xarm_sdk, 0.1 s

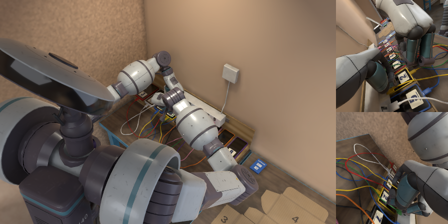R 664 68 126, 41 -9 -91, 30 95 4, 9, tips 24 37 133, 26 79 135, 8 54 93. L 742 46 105, 0 -2 -100, 36 93 -2, 0, tips 28 -53 131, 28 -66 136, 9 -55 81. Base. Camera -256 -379 1177, 62 29 -72, 41 -91 -1
right.set_servo_cartesian([664.3, 68.2, 126.3, 177.3, 25.0, 161.4])
right.set_gripper_position(65)
right.move_thumb(24.0, 37.2, 133.5)
right.move_index(26.3, 79.1, 135.0)
right.move_middle(8.3, 54.3, 92.5)
left.set_servo_cartesian([741.7, 46.4, 105.4, -178.7, 0.3, 158.6])
left.set_gripper_position(0)
left.move_thumb(28.4, -52.7, 131.3)
left.move_index(27.6, -66.4, 135.6)
left.move_middle(9.0, -55.3, 81.1)
base.move(0.0, 0.0, 0.0)

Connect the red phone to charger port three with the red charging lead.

right.set_servo_cartesian([667.3, 67.7, 124.1, 177.4, 24.9, 161.4])
right.set_gripper_position(67)
right.move_thumb(24.2, 36.8, 133.5)
right.move_middle(8.8, 54.7, 92.4)
left.set_servo_cartesian([749.4, 45.0, 103.6, -178.7, 0.3, 158.7])
left.move_thumb(27.7, -68.7, 122.3)
left.move_index(31.8, -46.9, 123.1)
left.move_middle(9.0, -55.2, 81.0)
